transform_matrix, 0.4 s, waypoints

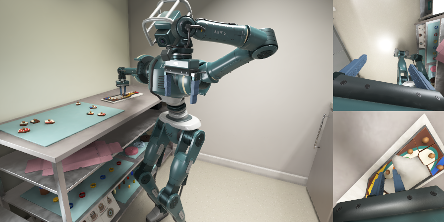R -54 -724 913, 0 0 -100, 96 -27 0, 22. L 318 375 1180, 0 0 -100, 0 -100 0, 110. Base. Camera 755 809 1335, -62 -71 -32, -76 65 3
right matrix: 0.266 0.964 -0.002 -0.054 0.964 -0.266 0.000 -0.724 -0.001 -0.002 -1.000 0.913; gripper: 0.022
left matrix: 1.000 0.002 0.001 0.318 0.002 -1.000 0.000 0.375 0.001 0.000 -1.000 1.180; gripper: 0.110
base: 0.000 0.000 0.000

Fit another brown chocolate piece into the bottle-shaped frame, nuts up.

right matrix: 0.545 0.838 0.020 0.087 0.837 -0.546 0.039 -0.668 0.044 -0.005 -0.999 0.934
